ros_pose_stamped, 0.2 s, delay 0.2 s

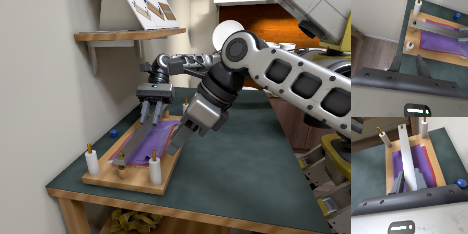R 554 193 83, 0 76 -65, 100 0 0, 28. L 431 372 125, 57 0 -82, 0 -100 0, 36. Base. Camera 335 738 342, 23 -89 -39, -97 -23 -3
right_pose: {position: {x: 0.5541, y: 0.1927, z: 0.0833}, orientation: {x: -0.642, y: -0.641, z: -0.298, w: 0.296}}
right_gripper: {position: 0.0277}
left_pose: {position: {x: 0.4308, y: 0.3725, z: 0.1248}, orientation: {x: 0.954, y: 0.002, z: 0.301, w: 0.001}}
left_gripper: {position: 0.0359}
base: {forward: 0.0000, left: 0.0000, turn_left: 0.000}

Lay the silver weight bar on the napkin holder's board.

right_pose: {position: {x: 0.5532, y: 0.1927, z: 0.0731}, orientation: {x: -0.643, y: -0.641, z: -0.297, w: 0.297}}
right_gripper: {position: 0.0002}
left_pose: {position: {x: 0.4304, y: 0.3722, z: 0.1252}, orientation: {x: 0.954, y: 0.002, z: 0.301, w: 0.001}}
